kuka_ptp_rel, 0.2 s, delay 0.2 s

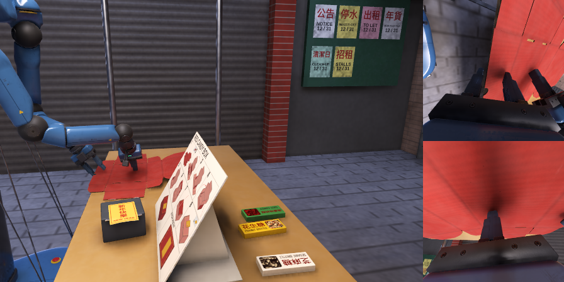R joints -17 13 75 28 -72 -80, 518 24 20, 13 51 -85, -99 1 -15, 0. L joints -50 -19 105 -29 -65 -33, 354 37 8, 57 0 -82, 82 -1 57, 44. Torso joints 721. Base. Camera 607 -1351 502, 19 95 -26, 98 -19 1

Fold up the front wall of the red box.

R: GRIP(0.2)
L: PTP_REL {A1 1.87, A2 0.39, A3 1.86, A4 3.22, A5 -1.85, A6 -3.37}
